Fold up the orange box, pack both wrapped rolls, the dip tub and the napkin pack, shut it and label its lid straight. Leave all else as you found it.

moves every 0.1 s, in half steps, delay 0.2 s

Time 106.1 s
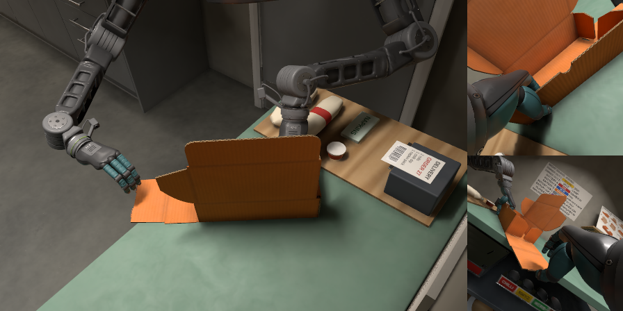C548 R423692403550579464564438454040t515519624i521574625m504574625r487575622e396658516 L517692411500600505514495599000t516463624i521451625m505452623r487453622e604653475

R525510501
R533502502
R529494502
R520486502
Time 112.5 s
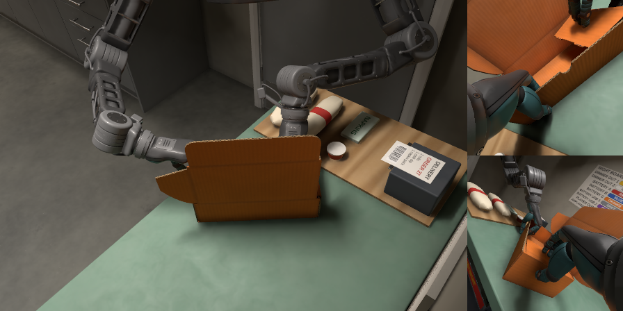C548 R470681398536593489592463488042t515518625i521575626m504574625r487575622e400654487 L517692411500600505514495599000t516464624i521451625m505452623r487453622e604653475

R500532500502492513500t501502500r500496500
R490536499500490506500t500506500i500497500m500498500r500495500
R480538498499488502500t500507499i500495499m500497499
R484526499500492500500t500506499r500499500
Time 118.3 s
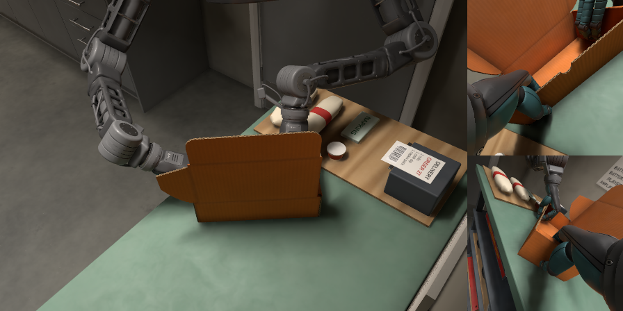C548 R465691397523597494597477497005t515541622i520560624m504562623r488563620e401652482 L518692411500600505514496599000t516464624i521451625m505452623r487453622e604653475

Ri500487496
Rm500495498
R498494499499500496500r500495498
hold
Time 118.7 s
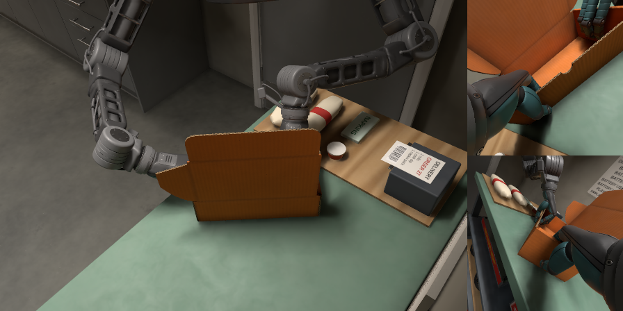C548 R465691398530595493595470498005t515541622i521560624m504562624r488563621e402653484 L517692411500600504514496599000t516464624i521451625m505452623r487453622e604653475

hold
R500498500501500509500
R502500501502500521500
R504500501502502528500
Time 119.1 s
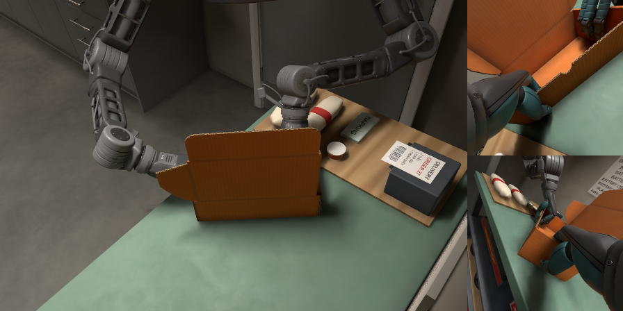C548 R465691397526596493596473497004t515542622i521560624m504562623r487563621e401652483 L517692411500600504514496599000t516464624i521451625m505452623r487453622e604653475

R506502502501502530500t505529486i499485495m500494498r501495498
R508504502501502530500
R507506504502502528500
R505506504502500520500
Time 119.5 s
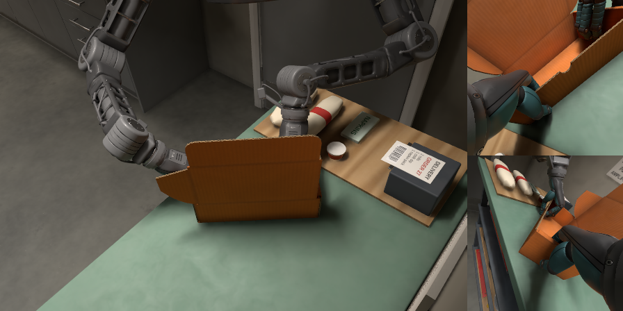C548 R465691397505600494600495496004t515542623i521560625m504561623r488562620e401649479 L517692411500600505514495599000t516463624i521451625m505452623r487453622e604653475

Rt505530483
hold
hold
Rt502516493i500493497m500497499r500498500 L502518507
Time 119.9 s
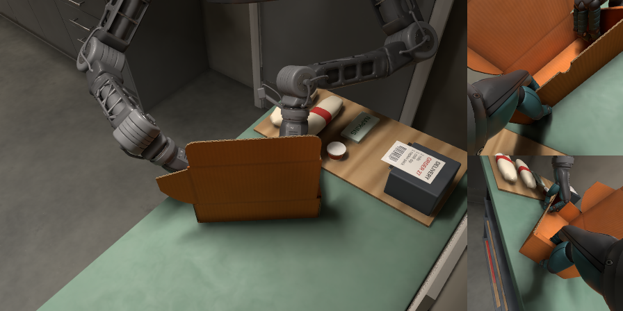C548 R465691397496600495600504496004t515542623i521560625m504561623r488562620e402648477 L517692411500600505514495599000t516463624i521451625m505452623r487453622e604653475

Rt500499500i500499500m500499500r500499500 L502516507
Rt500498500i500502500m500502500r500502500
R499502504501502498500t500497500i500504500m500505500r500505500
R498478508499504491500t500486500i500511500m500511501r500509500
R496452511499506483500t500478500i500518500m500514501r500512501
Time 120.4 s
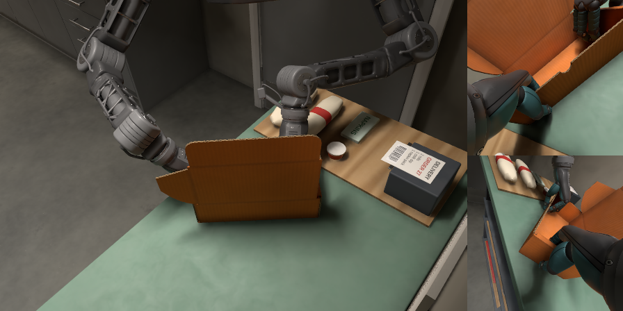C548 R465691397497600495600503496009t515538624i521562625m504563623r488563620e401648477 L517692411500600505514495599000t516463624i521451625m505452623r487453622e604653475

R495454509500506485500t500484501i500511501m500508502r500508501
R498466506500504492500i500503501m500502501
R503458503
R501446502
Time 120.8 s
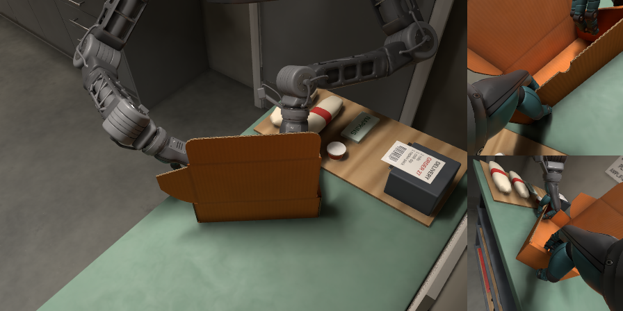C548 R465682399506600494599493492041t515519624i521576625m504575625r488574621e398647480 L518692411500600505514495599000t516463624i521451625m505452623r487453622e604653475

R498450501
R493464502
R480482502
R472498502
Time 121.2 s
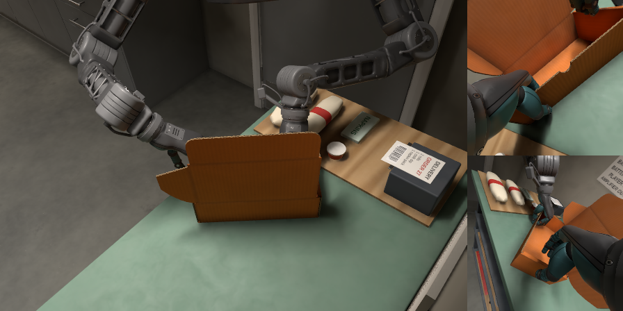C548 R465671399506600494599493492040t515519625i521574626m504574625r488574621e397645478 L517692411500600505514495599000t516463624i521451625m505452623r487453622e604653475

R476512503
R487522502
R496528501e496500507
R499530502
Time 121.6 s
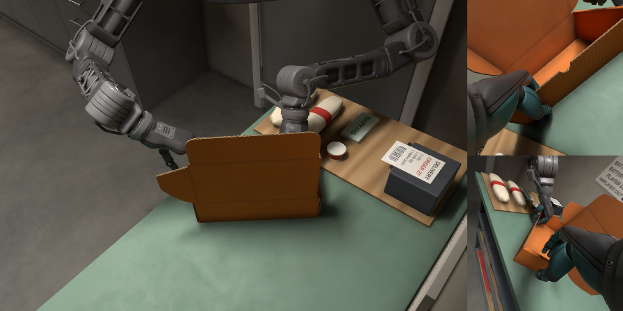C548 R460673399507600494599493492040t515519625i521574626m504574625r488574621e395644480 L517692411500600505514495599000t516463624i521451625m505452623r487453622e604653475

R499534502m500501501
R499542504 L502516507501500498500
R494542505
Rm499502504
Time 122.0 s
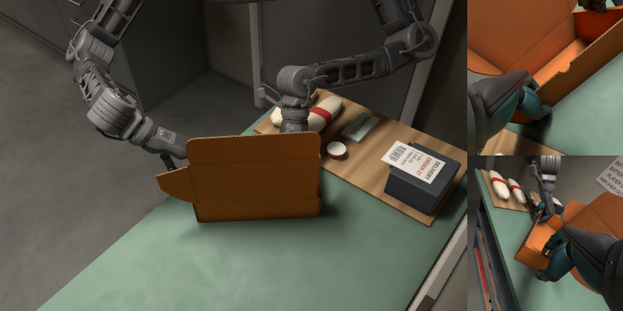C548 R461676398509599493599491492039t515519625i521575626m505571621r488574621e395644480 L517692411500600505514495599000t516463624i521451625m505452623r487453622e604652475

Ri500499499
Rm499502506
R492530506m499503507
R492506506 L502520507
R492482506504502507500i500499500m498504508 L502522507
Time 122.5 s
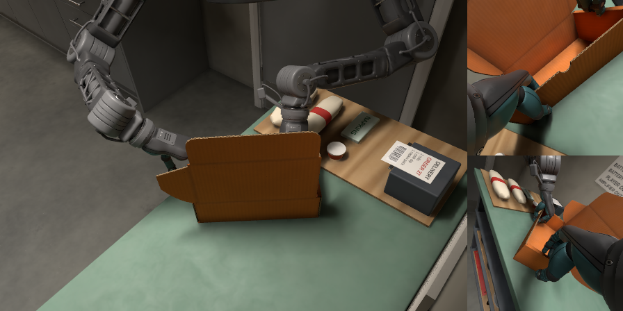C548 R461676398510599492599490493039t515519625i521574625m505571620r488574621e395645481 L517692411500600504514496599000t516463624i521451625m505452623r487453622e604653475

R492474506503506503500m498506507
R493472504501510496500m499503502
R484480504499520489500m501499498
R475486505496528484500i500501500m501497496
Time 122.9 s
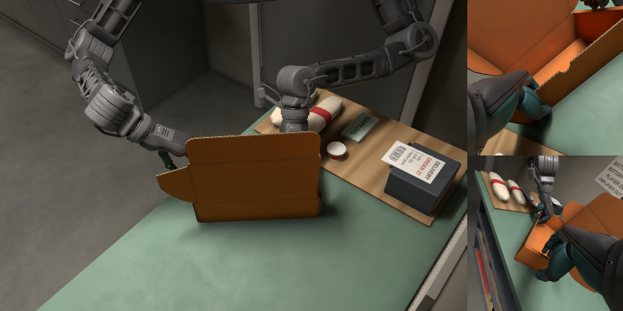C548 R460672399508599494599491489041t515519625i521573625m503577629r488574621e393643481 L517692411500600504514496599000t516463624i521451625m505452623r487453622e604653475

R470488508498532480500
R471488506498532480500
R474490504498532480500
R474490504498532480500
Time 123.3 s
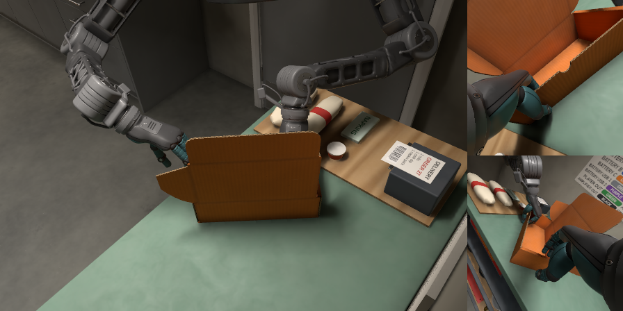C548 R455668399519598489593479469040t515519625i521574625m504574626r488574621e388643492 L517692411500600504514496599000t516463624i521451625m505452623r487453622e604653475

R472492496500532481500
R472494483501534484500
R470494470500534485500
R468496461502536486500
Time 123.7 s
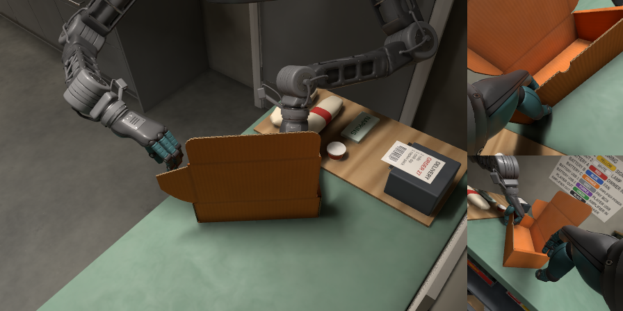C548 R449666398529594482578466448040t515519625i521574625m504574626r488574621e385644501 L517692411500600504514496599000t516463624i521451625m505452623r487453622e604653475

R469498459504536487500
R471498460504534487500
R477498458503526490500
R486498458502518494500
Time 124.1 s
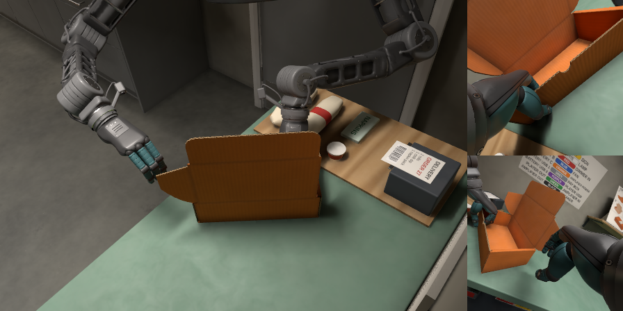C548 R443665389533591476558460429040t515519625i521574625m504574626r488574621e386645502 L517692411500600504514496599000t516463624i521451625m505452623r487453622e604653475

R498500460499510496500
R511500464
R525500474500502500500
R534500485
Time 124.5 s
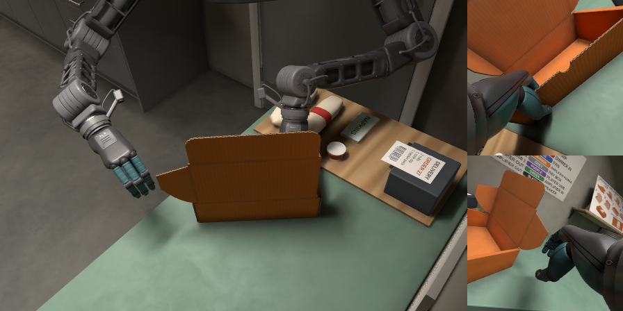C548 R441665380535590473547458423040t515519625i521574625m504574626r488574621e389647496 L517692411500600504514496599000t516463624i521451625m505452623r487453622e604653475

R536502499
R534502511
R522502530501502498500
R509504547502504494500
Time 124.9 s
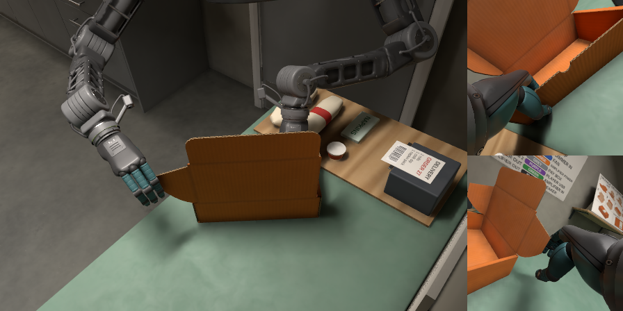C548 R448665377535590473547458422040t515519625i521574625m504574626r488574621e392649493 L517692411500600504514496599000t516463624i521451625m505452623r487453622e604653475

R506506554502506492500i500499501
R513508554502506492500
R518510545502506494500
R522508538501506496500
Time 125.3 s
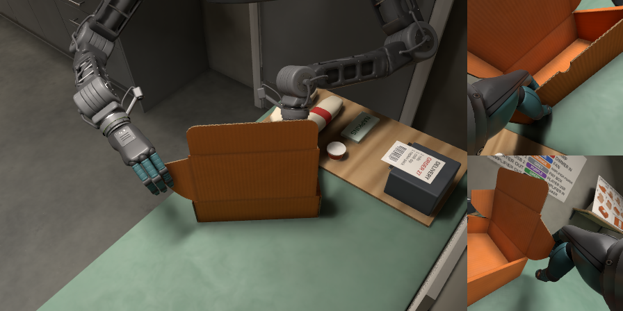C548 R451665386537588472542457420041t515519625i521575626m504574626r488574621e389649503 L517692411500600504514496599000t516463624i521451625m505452623r487453622e604653475

R530504532501506498500
R534502527501506498500i501497500
R536500519499506498500i501497500
R538500514498506499500i501498499
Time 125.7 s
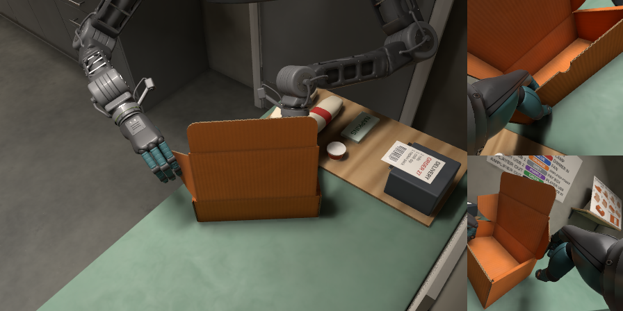C548 R456666393538587470537456418040t515519625i520575626m504574626r488574621e391652508 L517692411500600504514496599000t516463624i521451625m505452623r487453622e604653475

R540498506494510500500i501498499
R541498502490516499500
R543500496485524500500i501501500
R536498490485526500500i501502500
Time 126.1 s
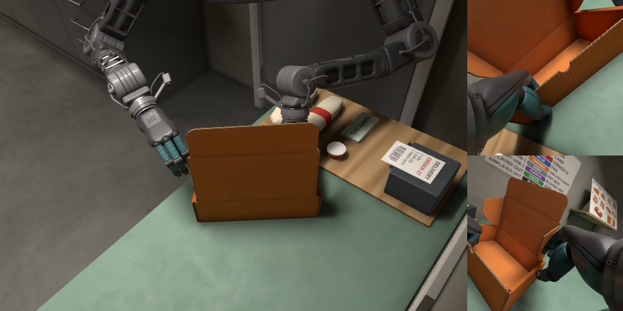C548 R464665395537586464530453417039t515519625i521571625m504574626r488574621e399660510 L517692411500600504514496599000t516463624i521451625m505452623r487453622e604653475

R503488490502516494500
R461480490518502489500i500503501
R434474490526494485500i500503501
R429472493531492482500i500503501
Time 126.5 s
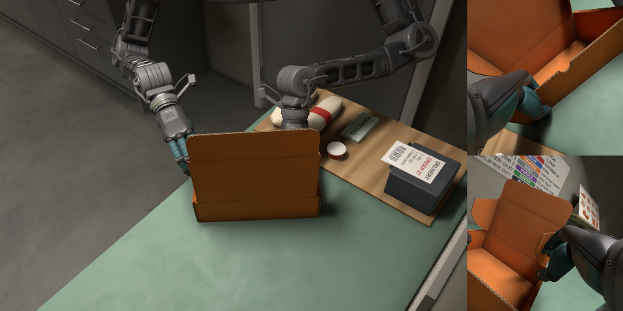C548 R467663393534584458517450415039t515519625i522572625m504574626r488574621e406665510 L518692411500600504514496599000t516463624i521451625m505452623r487453622e603653475

R431474492531494480500i500501500
R437476487529496480500e470470470
R459486477526500477500
R481498465525504474500
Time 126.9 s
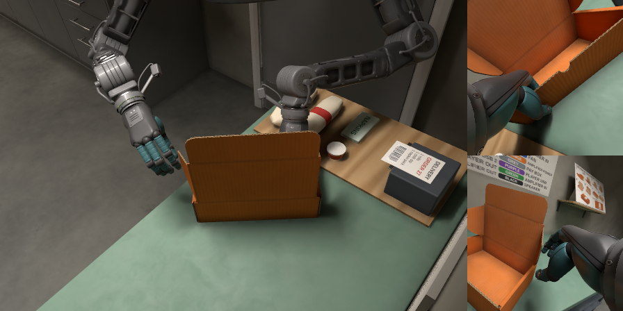C548 R453658391547585478515467407040t515519625i521575626m504574626r488574621e395656504 L517692411500600504514496599000t516463624i521451625m505452623r487453622e604653475

R496506457525508472500
R500508454523510472500
R502510453523510472500
R503510457521510473500
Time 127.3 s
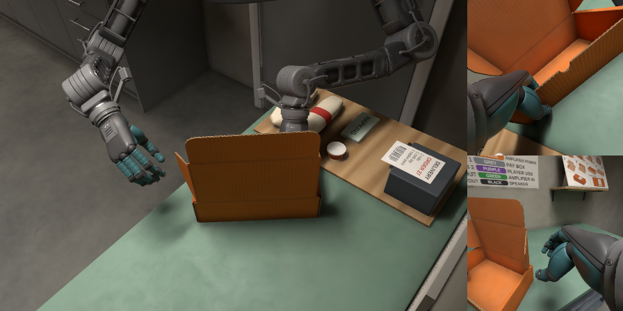C548 R450657384563577492507483402040t515519625i521574626m504574626r488574621e399656494 L517692411500600504514496599000t516463624i521451625m505452623r487453622e604653475

R502506473514506483500
hold
hold
hold
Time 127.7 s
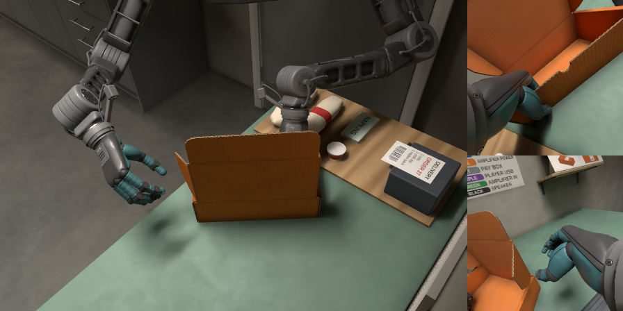C548 R451658376575566497501495400040t515519625i521574626m504574626r488574621e403656488 L517692411500600504514496599000t516463624i521451625m505452623r487453622e604653475

hold
R518504501504500489500
R539508502509500478500
R544508505506500479500
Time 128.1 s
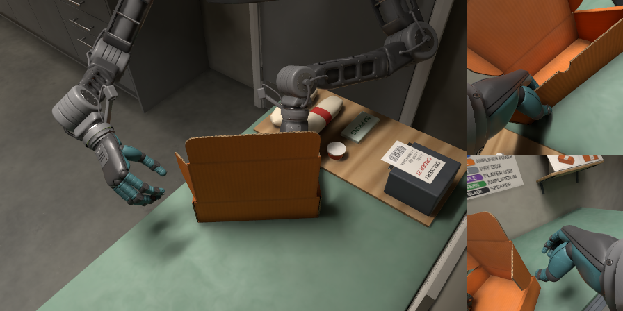C548 R451658376575566497500496400040t515519625i521574626m504574626r488574621e404657488 L517692411500600504514496599000t516463624i521451625m505452623r487453622e604653475

R539504510502502486500
R540502514501502490500
R544502513502500494500
R547502510501500496500
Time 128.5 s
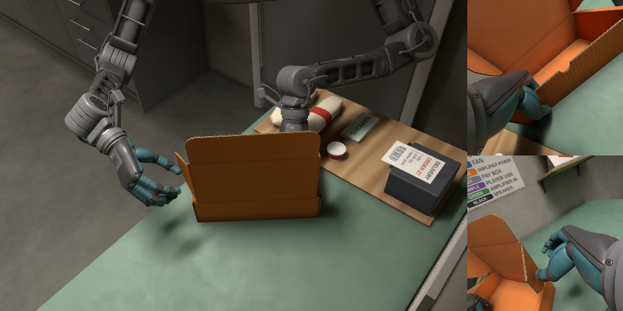C548 R461658378583555499499499400040t515519625i521574626m504574626r488574621e408660489 L517692411500600504514496599000t516463624i521451625m505452623r487453622e604653475

R548502506
R553502504
R553502504
R535502502t502500500
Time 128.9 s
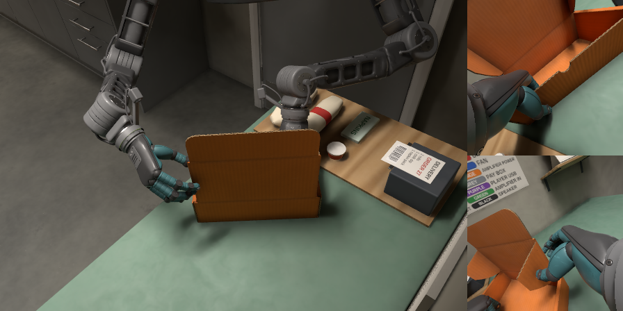C548 R471659379585553499499500400040t514520625i521574626m504574626r488574621e412662489 L517692411500600504514496599000t516463624i521451625m505452623r487453622e604653475

R514502502
hold
Rt502501499
hold
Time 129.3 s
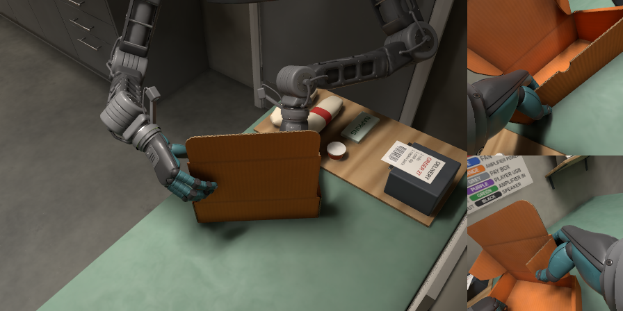C548 R477659379585553499499500400041t514519625i521574626m504574626r488574621e414663488 L517692411500600504514496599000t516463624i521451625m505452623r487453622e604653475

R499500502
Rt501500500i500490500m500490500r500491500
R499500498t500499501i500487500m500487500r500489500
R499502496i500487500m500487500r500489500
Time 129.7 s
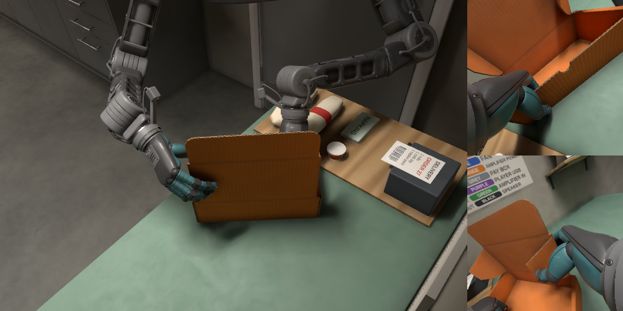C548 R477659379585553499499500400041t515519624i521574626m504574626r488574621e414663488 L517692411500600504514496599000t516463624i521451625m505452623r487453622e604653475

R500502494t500505500i499499499m500501499r500496500
R499502496t501513498i499500498
R499502496t501519497i499498499m501499499r500497500
R499502496t501514498i500493499r500496500
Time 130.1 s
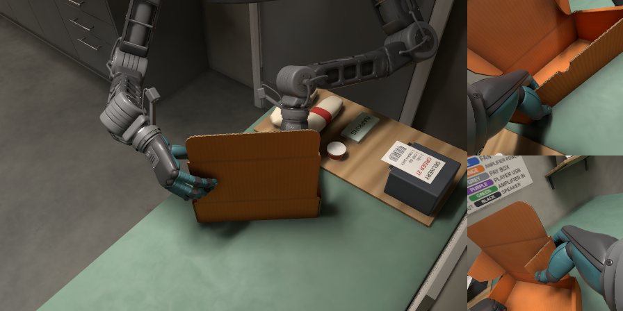C548 R477659378585553499499500400032t515516625i521563626m504563626r488563621e414663487 L517692411500600504514496599000t516463624i521451625m505452623r487453622e604653475

R500500494i500492498m500495499
Rt500507499i500490497m500496499r500495500
R501502498t500507498m500496499
Rt500509498i500493498m500496499
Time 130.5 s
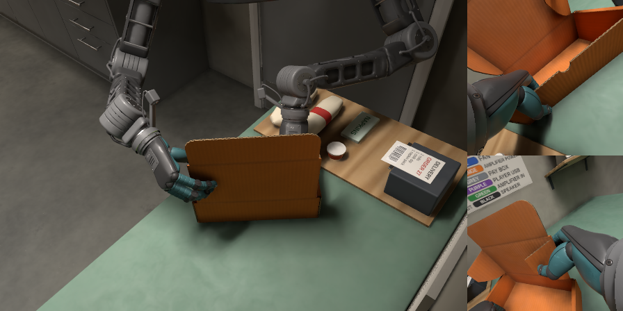C548 R477659376585553499499500400015t516530623i521559624m504562624r488559621e415662486 L517692411500600504514496599000t516463624i521451625m505452623r487453622e604653475

R498500501t500510498i500494499m500496500r500498500
Ri500494499m500497500
Ri499493498m500497500r500498500
Rt500508498i499492498m500497500r500496500
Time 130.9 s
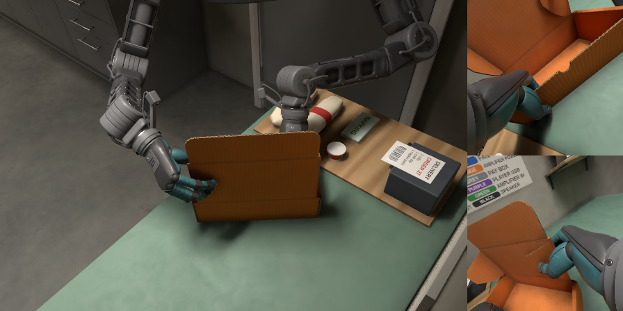C548 R478659376585553499499500400006t515535623i521555624m504557624r488556622e415662485 L517692411500600504514496599000t516463624i521451625m505452623r487453622e604653475

Rt500505499i500495499m500498500r500498500
R496502505t500501500i501500500m500501500r500501500
R493502508t500499500i501503500m500503500r500504500
R491500510t500497500i500505500m500505500r500505500
R485500508t500492500i500510500m500509500r500512499
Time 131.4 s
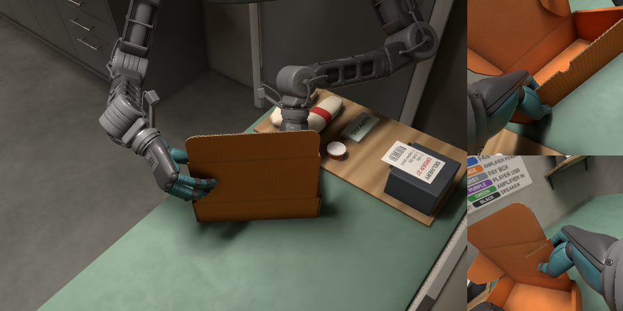C548 R477659377585553499499500400008t515534624i522556625m504557624r488556622e415662486 L517692411500600504514496599000t516463624i521451625m505452623r487453622e604653475

R475500507t500485500i500517500m500516500r500513499
R465500506t500485500i499516500m500513501
R458500506t500487500i500508501r500509500
R455500503r500505500
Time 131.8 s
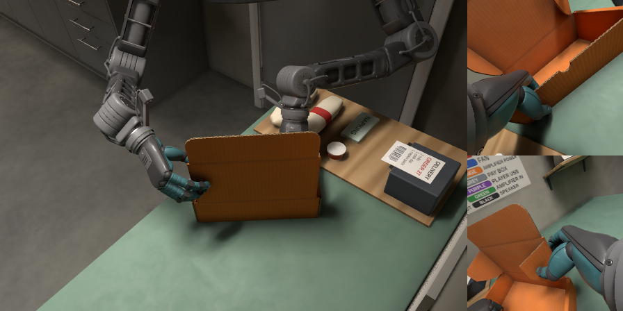C548 R472659378585553499499500400039t515519624i521573625m504572625r488569621e412662488 L517692411500600504514496599000t516463624i521451625m505452623r487453622e604653475

R461500503t500501500i500499500
R467502505t500506500
R473502506501498502500t500507500
R474500509500498508500
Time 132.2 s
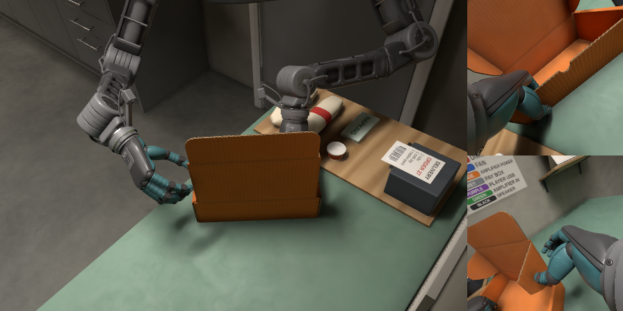C548 R463658378585553499499500400044t515515624i521574625m504574625r488574621e409661489 L517692411500600504514496599000t516463624i521451625m505452623r487453622e604653475

R471496514500500515500
R462498522500500521500
R453496530500500527500
R458498529500500527500
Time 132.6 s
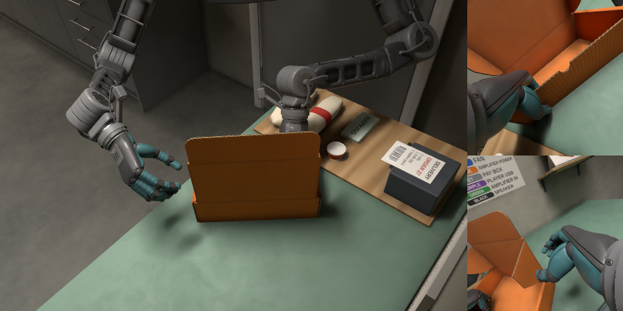C548 R458658380580560500500500400040t515519624i521574625m504574625r488574621e405659490 L517692411500600504514496599000t516463624i521451625m505452623r487453622e604653475

R476500516
R494500505501500504500
hold
hold
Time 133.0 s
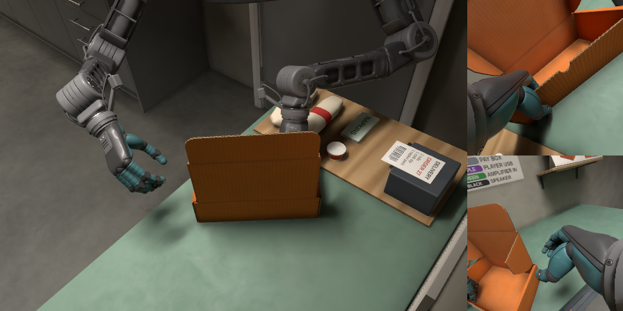C548 R450658384571571499500500400040t515519624i521574625m504574625r488574621e398655494 L517692411500600504514496599000t516463624i521451625m505452623r487453622e604653475

hold
hold
hold
R501502502
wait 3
R499502504
hold
Re506496502 L502524507e499496504
Re507492504 Le498492506
Re505488506 Le498490508
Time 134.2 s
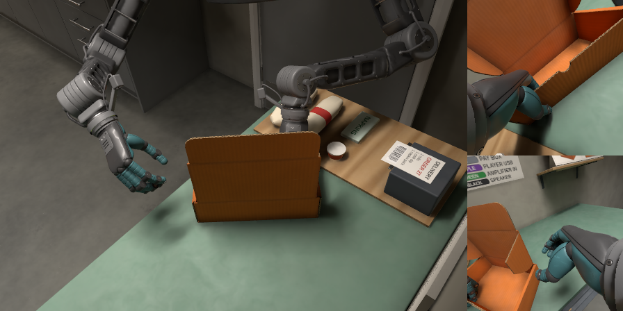C548 R450658385571571499500500400040t515519624i521574625m504574625r488574621e399655494 L517692411500600504514496599000t516463624i521451625m505452623r487453622e604652475

Re505484506 Le497488510
R500502500e505480506 Le497484510
Re506478506 Le496482511
Re506476508 Le496480511
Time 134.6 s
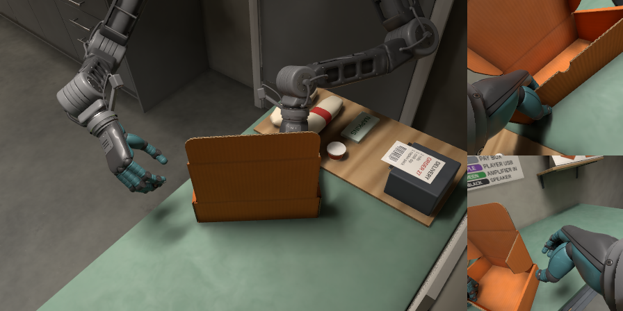C548 R450658385571571500500500400040t515519624i521574625m504574625r488574621e400652495 L517692411500600504514496599000t516463624i521451625m505452623r487453622e603648476

Re508472509 Le494476513
R498502501e508470509 Le494474513
Re508468509 L503526509e494472513
Re510468509 Le492472512
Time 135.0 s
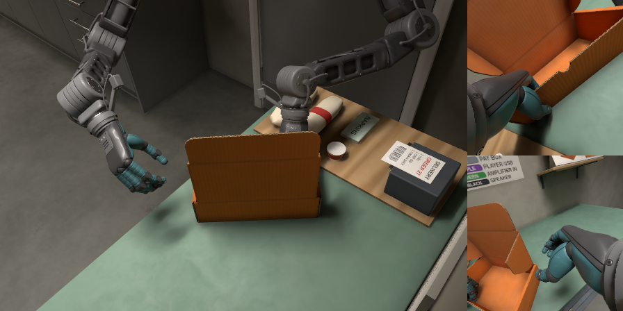C548 R450659384571571500500500400040t515519624i521574625m504574625r488574621e401646497 L517692410500600504514496599000t516463624i521451625m505452623r487453622e602642478

Re510468507 Le490472512
Re508468507 Le490472512
R498502501e509468505 Le490472512
R498500501e511468505 Le488472511
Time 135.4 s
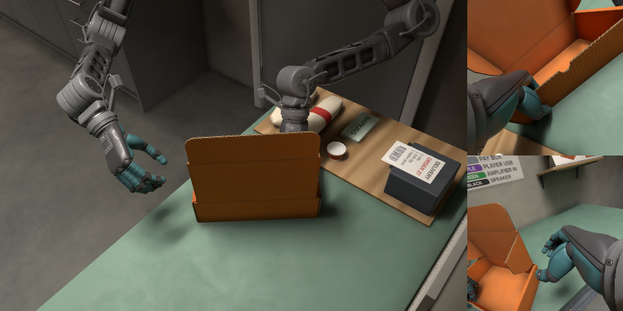C548 R451659384571571500500500400040t515519624i521574625m504574625r488574621e403639498 L517692410500600504514496599000t516463624i521451625m505452623r487453622e601635479

Re511466505 Le488472511
Re510466503 Le486470510
Re510466503 Le486470510
Re511466504 L505524510e484472510
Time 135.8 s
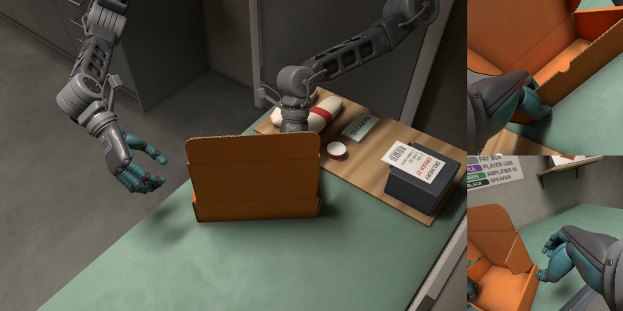C548 R450659385571571500500500400040t515519624i521574625m504574625r488574621e405631499 L517692410500600504514496599000t516463624i521451625m505452623r487453622e599628481

R498500501e512466502 Le484470510
Re512464502 Le483470507
Re510468501 Le483472507
Re508474500 Le486478506
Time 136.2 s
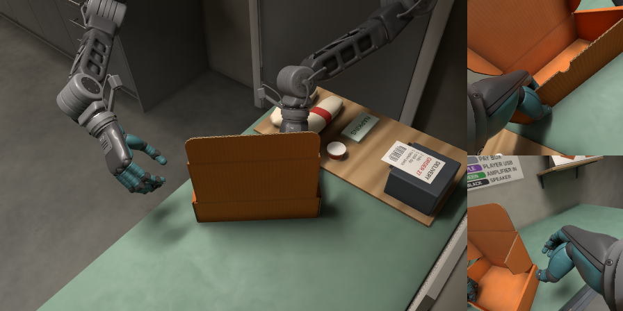C548 R450658384571571500500500400040t515519624i521574625m504574625r488574621e408624499 L517692410500600504514496599000t516463624i521451625m505452623r487453622e597621482

Re506480500 Le486484506
R499498502500502500500e504484499 Le488488505
R499498502e504488499
Re502490499 L505522510
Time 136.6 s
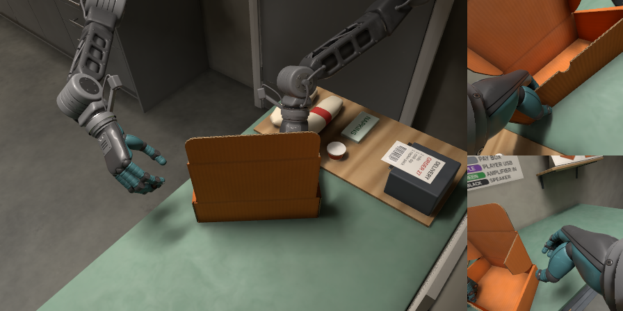C548 R450659384571571500500500400040t515519624i521574625m504574625r488574621e410619499 L517692410500600504514496599000t516463624i521451625m505452623r487453622e595616482

hold
hold
hold
hold
